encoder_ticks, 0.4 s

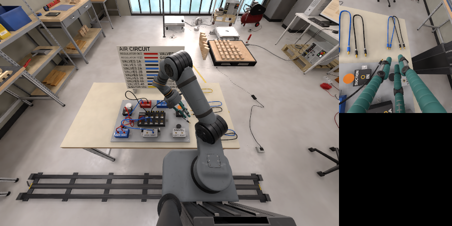R joints 3 -41 46 105 -42 82 -105, 428 45 168, -28 -61 -74, -63 -46 62, 25. Torso joints 853. Base. Head 0 57. Camera 10 169 841, 54 0 -84, 0 -100 0
2080,1581,2571,3239,1566,2983,851,25,853,0,0,2048,2047,2699

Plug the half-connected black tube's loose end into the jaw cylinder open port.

2087,1574,2683,3217,1594,2870,923,25,853,0,0,2048,2046,2699
